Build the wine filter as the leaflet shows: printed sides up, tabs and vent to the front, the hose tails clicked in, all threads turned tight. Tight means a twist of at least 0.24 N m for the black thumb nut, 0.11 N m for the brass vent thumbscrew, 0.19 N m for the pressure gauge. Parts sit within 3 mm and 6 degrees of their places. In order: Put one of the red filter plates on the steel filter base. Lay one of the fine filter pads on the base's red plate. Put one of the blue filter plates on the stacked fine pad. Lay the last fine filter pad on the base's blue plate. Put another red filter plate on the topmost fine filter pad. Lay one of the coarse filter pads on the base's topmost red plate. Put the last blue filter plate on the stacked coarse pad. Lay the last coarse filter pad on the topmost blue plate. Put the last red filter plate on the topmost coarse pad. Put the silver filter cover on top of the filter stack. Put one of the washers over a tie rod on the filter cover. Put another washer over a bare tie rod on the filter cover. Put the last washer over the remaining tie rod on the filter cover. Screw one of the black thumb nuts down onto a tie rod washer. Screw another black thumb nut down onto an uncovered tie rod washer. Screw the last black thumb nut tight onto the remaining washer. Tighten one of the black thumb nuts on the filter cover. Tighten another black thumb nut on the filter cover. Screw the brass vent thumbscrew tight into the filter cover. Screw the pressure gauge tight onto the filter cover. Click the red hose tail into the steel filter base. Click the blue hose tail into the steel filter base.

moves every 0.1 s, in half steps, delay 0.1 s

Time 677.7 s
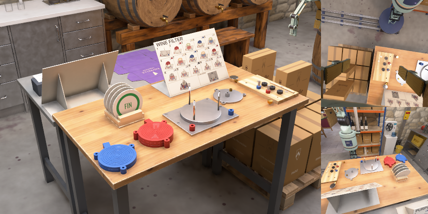C530 R675651698500600500419500442176e695490610

hold
R483502491500492500500
R459504477500480500500
R438504464500470500500
R431504459500466500500
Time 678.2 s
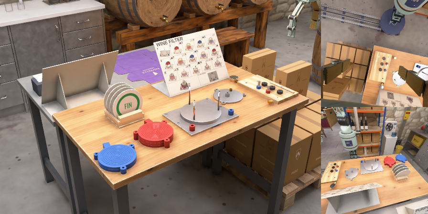C530 R669652695500600500425500434176e693489609

R428506458500464500500
R428506458498462501500
R425506458499462503500
R419506454499462503500
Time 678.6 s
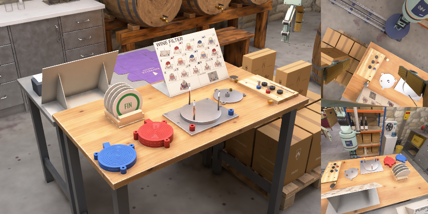C530 R652653685501600501447501415176e685488605

R415506452498464504500
R418506453498464504500
R423506454498462504500
R424506456498462504500
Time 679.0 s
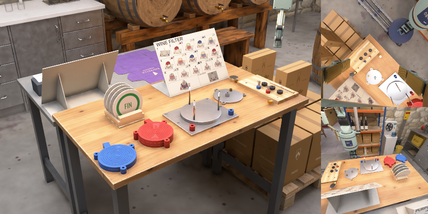C530 R634654675501600501474502404176e677488600

R422508457497464502500
R421506455497464502500
R422506457498464504500
R424506456498464504500
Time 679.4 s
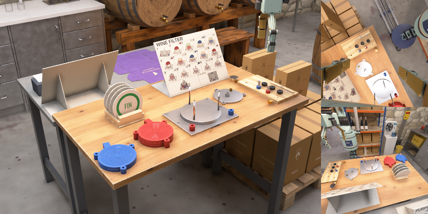C530 R617655665502600501503501400176e668489597

R422506457498464504500
R422506457498464504500
R424506456498462504500
R421508455498462504500
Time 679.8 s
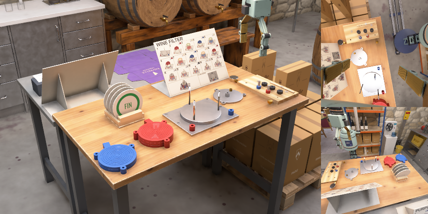C530 R600657656502600501531500405176e659491594

R421508455498464504500
R422506457498464504500
R422506457498464504500
R422506457498462504500
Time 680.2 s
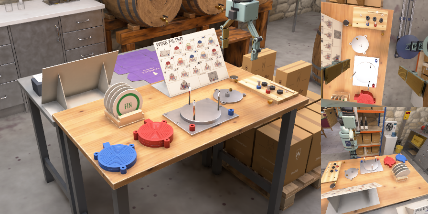C530 R582658646502600501557500418176e650493590

R421508455498462504500
R422506457498464504500
R422506457498464504500
R422506457499464503500
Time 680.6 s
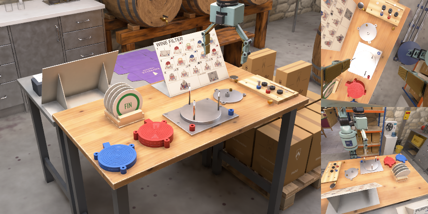C530 R565660636501600500578499438176e639497587

R422506457499464503500
R422508457498462504500
R422508457498462504500
R422506457498464504500
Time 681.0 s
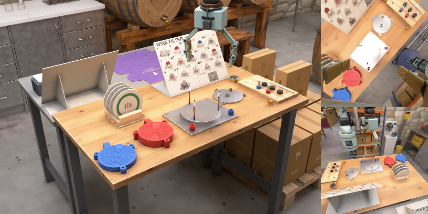C530 R546661625502600500594499467176e626503582

R422506457499464503500
R423508459499464503500
R421506455498464504500
R420506456499464505500
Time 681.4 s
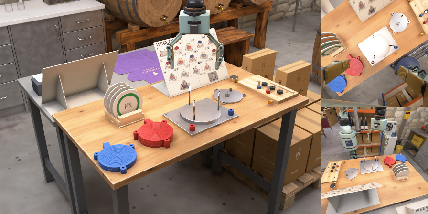C530 R531662616502600500600498491176e618508579

R419508454500462504500
R415508452499462503500
R416508454499464503500
R426508459499464503500
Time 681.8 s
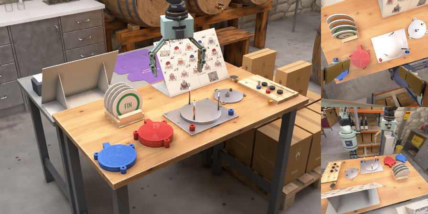C530 R510664605502600500597498524176e604518573

R431506459499464505500
R427508461499464505500
R434506464499468503500
R443504468499472503500
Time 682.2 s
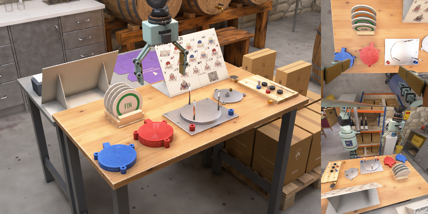C530 R496665597501600500588499548176e597524570

R465504479499482503500
R486502492
R498500501
hold
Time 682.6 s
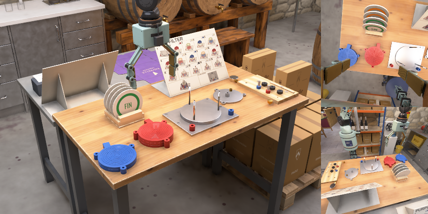C530 R489666593501600501582498557176e591529568

hold
R500502500
R500512500e503508501
R500524500e503522501
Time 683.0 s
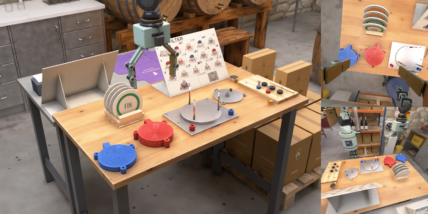C530 R490666593500600500582499557176e592528568

R500536500e503534501
R500542500e501540502
R500548500e498542501
R500546500e498540501
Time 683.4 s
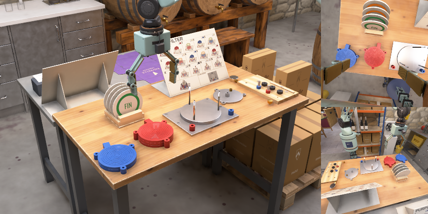C530 R490675593500600500582500557176e592535568

R500540500e501538502
R500538500e503538501
R500538500e503538501
R500538500e503538501
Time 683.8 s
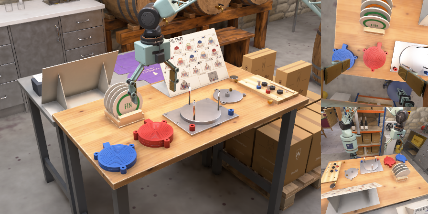C530 R490684593500600500582500557176e591544568

R500540500e501538502
R500538500e501538502
R500538500e503538501
R500538500e503538501
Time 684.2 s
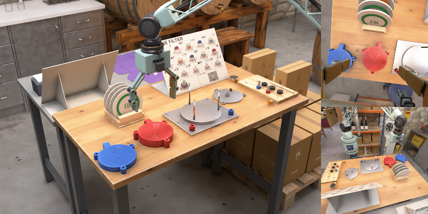C530 R490693593500600500582500557176e591553568

R500540500e501538502
R500538500e501538502
R500538500e503538501
R500540500e503538501
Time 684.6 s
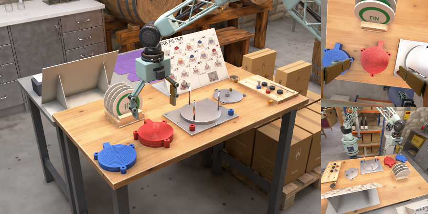C530 R490701593500600500582500557176e591562568

R500538500e501538502
R500534500e503536501
R500528500e504534500
R500516500e504524500
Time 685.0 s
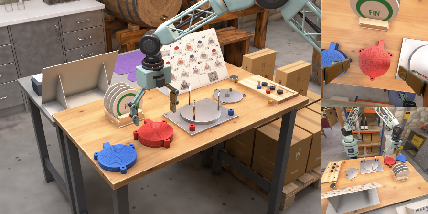C530 R490710593500600500582500557176e591570568

hold
hold
hold
hold
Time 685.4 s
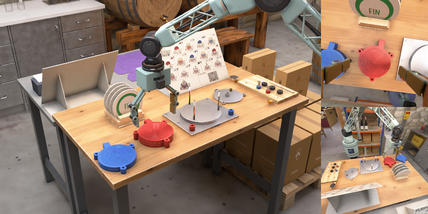C530 R490710593500600500582500557176e592573568

hold
hold
hold
R500502500
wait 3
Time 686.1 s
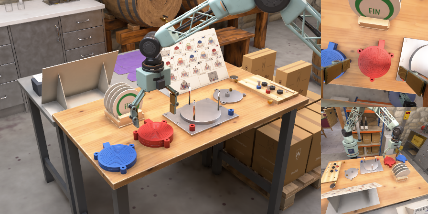C530 R490711593500600500582499557176e592573568

R500520500
R500540500498500501497
R500552500
R502550499500500500496
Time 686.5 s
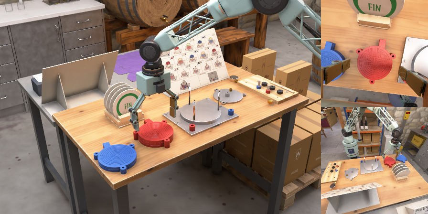C530 R490717593500600500582500557173e590575568

R502544499
R502536499501502502500
R500520500
hold
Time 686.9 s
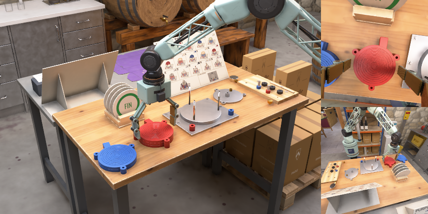C530 R490726593500600500583500556172e587579569

hold
R500500500500500500468
hold
hold
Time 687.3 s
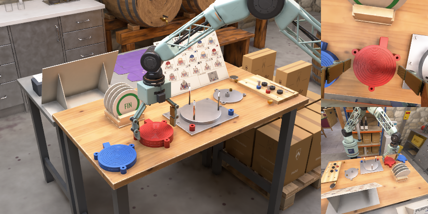C530 R490726593500600500583500556167e587579569

hold
hold
hold
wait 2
R505468504500504500500
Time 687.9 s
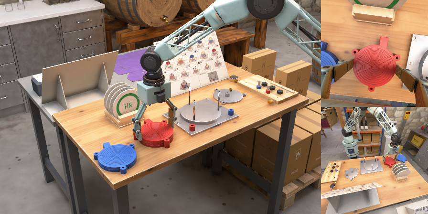C530 R490726593500600500583500556155e587579569

R512438509500512500500
R524424518500536500500
R532434528500558500500
R536438530499566498500
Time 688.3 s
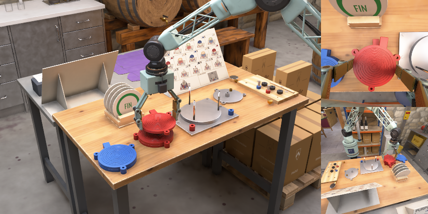C530 R494714596499600500593501538155e593573569

R536438530499566498500
R538440534501566497500
R541438536501566497500
R540450534499566498500
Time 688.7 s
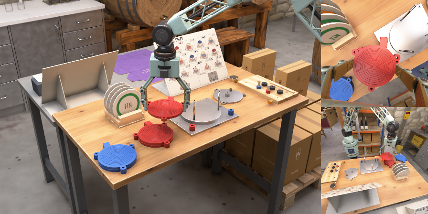C530 R502700604499600500599501486155e602564572

R540468534498566497500
R540486534500566496500
R540494534501566497500
R540498534502566499500
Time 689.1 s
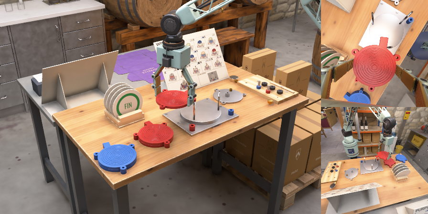C530 R511694611500600500578500438155e610558575

R540500534500566500500
R540500534499568498500
R544498537501568497500
R540500534501566497500
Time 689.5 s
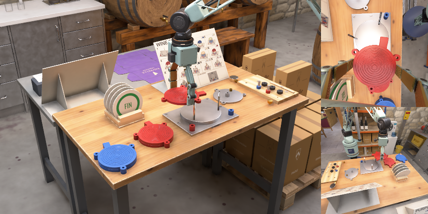C530 R520695619499600499535500406155e616554578

R538500531501566497500
R539502533501566497500
R543500535502566499500
R541500536500566500500
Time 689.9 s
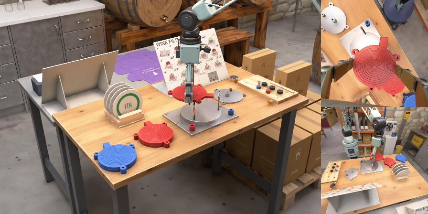C530 R530695626500600500483500401155e621552582

R539500533499566498500
R538500534501568497500
R536500530501566497500
R531500526502554499500
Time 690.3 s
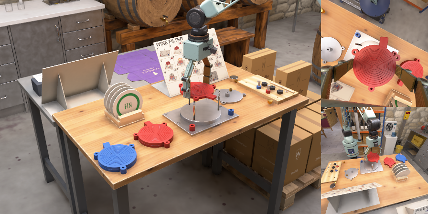C530 R538695634500600499435499424155e626549585

R524500521502540499500
R515498510502522499500
R506498503
R500498500499500498500
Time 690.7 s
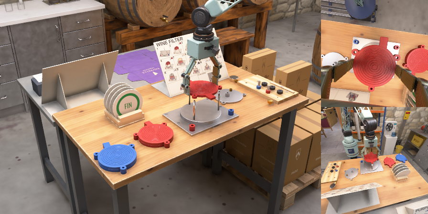C530 R543696638499600500418500443155e629548587

R500498500499500498500
R500500500
hold
hold
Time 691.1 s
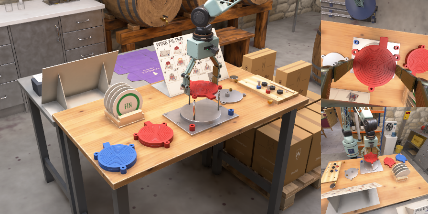C530 R543696638500600500418500443155e629548587

hold
R500512500
R501524497
R501526497
R499520498
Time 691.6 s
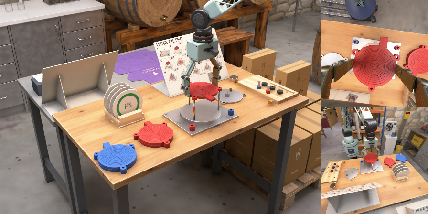C530 R543699637500600500418500443155e628549588

R498524501
R500532500
R500548500
R500562500
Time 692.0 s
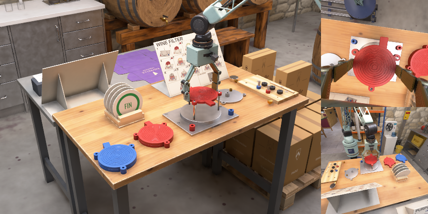C530 R543705637501600500418500443155e625551589

R500568500
R500562500501500502500
R500544500
R502528499
